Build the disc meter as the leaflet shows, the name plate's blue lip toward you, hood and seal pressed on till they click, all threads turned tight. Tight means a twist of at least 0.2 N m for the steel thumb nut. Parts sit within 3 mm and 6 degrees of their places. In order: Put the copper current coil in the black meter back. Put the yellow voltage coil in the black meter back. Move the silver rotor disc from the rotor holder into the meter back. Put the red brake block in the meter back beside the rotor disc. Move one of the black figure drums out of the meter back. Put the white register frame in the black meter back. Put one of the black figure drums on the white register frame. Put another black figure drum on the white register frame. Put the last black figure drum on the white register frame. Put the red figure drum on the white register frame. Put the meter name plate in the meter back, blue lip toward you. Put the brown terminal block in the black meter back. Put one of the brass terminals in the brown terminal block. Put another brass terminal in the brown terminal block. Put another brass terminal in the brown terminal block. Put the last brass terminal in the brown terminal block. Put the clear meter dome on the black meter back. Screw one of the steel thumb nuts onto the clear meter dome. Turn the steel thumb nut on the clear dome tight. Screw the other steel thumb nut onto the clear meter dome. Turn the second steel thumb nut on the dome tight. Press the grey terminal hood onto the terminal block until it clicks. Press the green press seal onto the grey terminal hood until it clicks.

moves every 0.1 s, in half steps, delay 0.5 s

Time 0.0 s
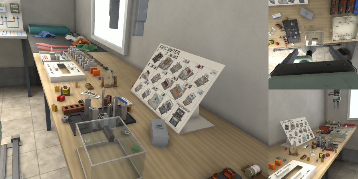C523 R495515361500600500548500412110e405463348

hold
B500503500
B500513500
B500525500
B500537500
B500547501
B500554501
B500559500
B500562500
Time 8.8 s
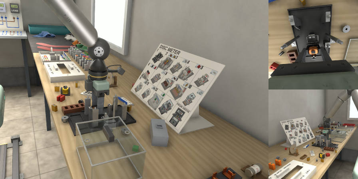C523 R473599413500600500549500413049e408477403

R500500500500500500509
hold
hold
R500488500
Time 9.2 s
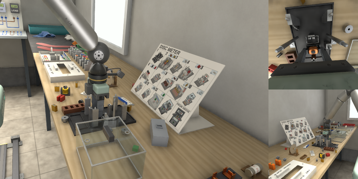C523 R473599413500600500549500413049e408478403

R500464500
R500442500
R498430502
R488438514500490500495
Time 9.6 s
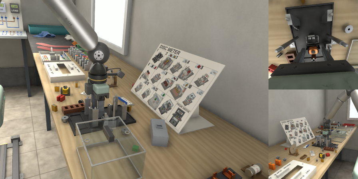C523 R473599413501600500549500413058e408478403

R471458530500478500500
R454480550500464500500
R436494570500448502500
R423504582500440502500
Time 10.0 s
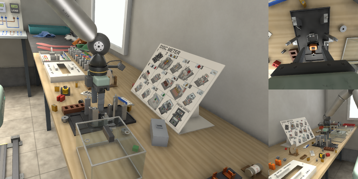C523 R473588413501600500549499413058e402474403

R419512584500438500500
R420520586500438500500e475490513
R423526584500440500500
R425528581500440502500
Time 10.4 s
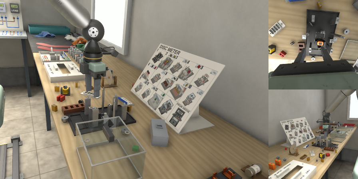C523 R463582424500600500571500429053e392469406

R425526581500442502500
R432524571500448500500
R444520557500456500500
R459514545500468502500
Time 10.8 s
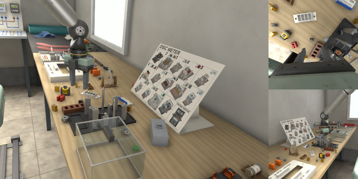C523 R443587445501600500597499476053e386467410

R474510531500478502500
R484506516502488500500
R493502505502496500500
hold
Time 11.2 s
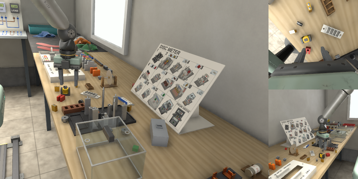C523 R430592458501600500599499510053e386467414

R502500500
hold
R502510502500498500500
R502526502500496500500
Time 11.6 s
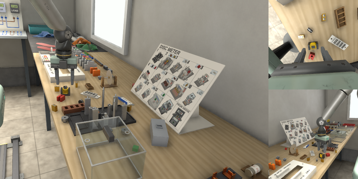C523 R426593463500600500598500521053e387467416

R500534500500496500500
R498530500
R500520500
hold
hold
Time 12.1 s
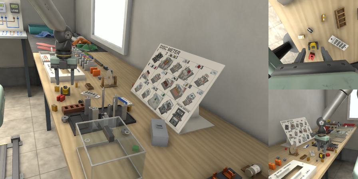C523 R426595463500600500598500522053e390468417

R498500500500500500479
hold
R500500500
hold
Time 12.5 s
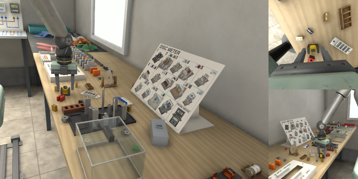C523 R426600463500600500597500523053e394470418

hold
hold
R502478498
R505458495500504500500
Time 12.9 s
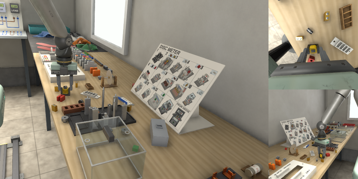C523 R426600463500600500597500523041e393470418

R522452479500516500500
R544456465500530500500
R562458448500544500500
R575458435500552500500
R580458430500554500500
R580458430500556500500
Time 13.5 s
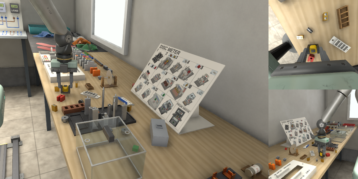C523 R427594462500600500598500521041e388467415

R580456430498556500500
R580458430498556500500
R579460432500554500500
R575460435500552498500
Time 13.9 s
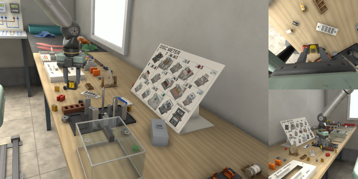C523 R444584447500600501598500480041e386466411

R566466442500546498500
R555480453500538500500
R546508462500532500500e537518486
R537538469500526500500e543522485
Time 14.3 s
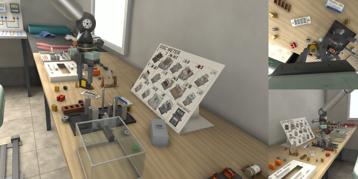C523 R462574432500600500581501441041e389468407

R529566474500520500500
R522584481500514498500
R511582491500508498500
R502568498
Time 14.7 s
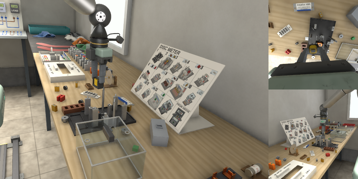C523 R474570422500600500561500421041e396471405

R498546502
R498530500
R500512500
R500502500
